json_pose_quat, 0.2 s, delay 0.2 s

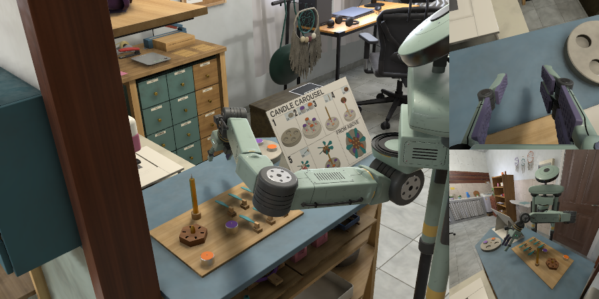R 788 -190 109, 41 -47 -78, -75 -66 0, 51. Base. Camera 270 1162 883, 31 -83 -46, -95 -31 -7
{"arm": {"position": [0.788, -0.190, 0.109], "rotation": [0.136, 0.861, -0.389, 0.299], "gripper": 0.051}, "base": [0.000, 0.000, 0.000]}

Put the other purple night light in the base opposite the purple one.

{"arm": {"position": [0.787, -0.134, 0.113], "rotation": [0.087, 0.912, -0.246, 0.317]}}
